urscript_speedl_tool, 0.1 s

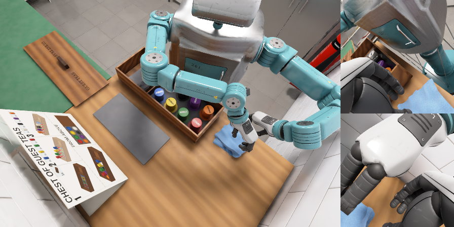R 288 697 228, 0 100 1, 60 1 -80, 28, tips 15 25 124, 21 68 125, 4 68 125. L 350 697 274, 0 100 0, 60 0 -80, 27, tips 15 -26 124, 21 -68 125, 5 -68 125. Base. Camera 844, 3 90 43, 100 -3 0

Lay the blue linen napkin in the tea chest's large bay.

speedl(in_tool([0.000, 0.000, 0.000, 0.00, 0.00, 0.00]), a=5) # right
rq_move(180) # right
set_thumb([0.000, 0.000, 0.000]) # right
set_index([0.000, 0.000, 0.000]) # right
set_middle([0.000, 0.000, 0.000]) # right
speedl(in_tool([0.000, 0.000, 0.000, 0.00, 0.00, 0.00]), a=5) # left
rq_move(183) # left
set_thumb([0.000, 0.000, 0.000]) # left
set_index([0.000, 0.000, 0.000]) # left
set_middle([0.000, 0.000, 0.000]) # left
set_base([0.042, 0.007, 0.20])
